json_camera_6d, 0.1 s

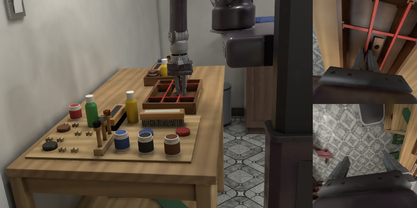R 584 -340 1214, 8 94 33, -99 4 11, 94. L 100 -51 1427, 7 94 33, -98 0 21, 14. Base. Camera 480, -8 -94 -33
{"right": {"position": [0.584, -0.340, 1.214], "rotation": [-0.093, 0.335, -0.938, -0.993, 0.043, 0.114], "gripper": 0.094}, "left": {"position": [0.100, -0.051, 1.427], "rotation": [-0.195, 0.340, -0.920, -0.978, 0.004, 0.209], "gripper": 0.014}, "base": [0.000, 0.000, 0.000]}

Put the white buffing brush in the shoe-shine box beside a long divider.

{"right": {"position": [0.584, -0.340, 1.214], "rotation": [-0.093, 0.336, -0.937, -0.993, 0.042, 0.113], "gripper": 0.094}, "left": {"position": [0.096, -0.065, 1.417], "rotation": [-0.152, 0.338, -0.929, -0.985, 0.020, 0.169], "gripper": 0.054}, "base": [0.000, 0.000, 0.000]}
